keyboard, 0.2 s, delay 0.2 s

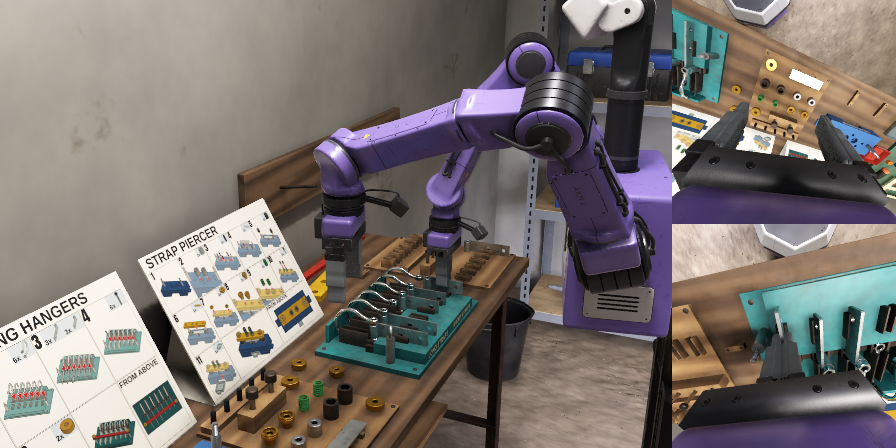R 234 692 1628, 0 100 0, -46 0 -89, 3. L 7 498 1166, 0 100 0, -26 0 -96, 94. Base. Camera 759, -1 32 95, 100 2 0

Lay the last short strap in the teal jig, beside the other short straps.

R> a6 f1 w3 x3
